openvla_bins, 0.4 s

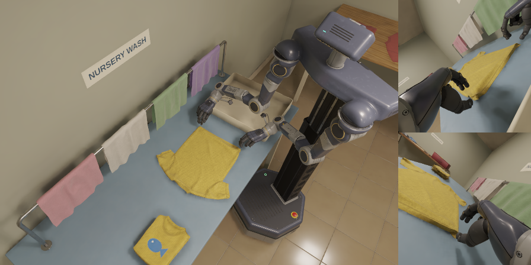R 21 -67 1778, -34 84 43, -51 22 -83, 32, tips 15 21 125, 24 68 125, 6 68 125, -10 40 66, -21 39 59. L 261 71 1678, -49 68 55, 78 6 63, 30, tips 15 -23 125, 24 -68 126, 6 -68 125, -10 -40 66, -21 -39 59. Base. Camera 2218, 3 -61 -79

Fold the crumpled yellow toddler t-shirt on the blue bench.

116 122 85 140 144 130 72 128 129 128 128 128 128 128 128 128 128 128 128 128 128 128 124 130 79 134 148 129 74 128 128 128 128 128 128 128 128 128 128 128 128 128 128 128 128 128 128
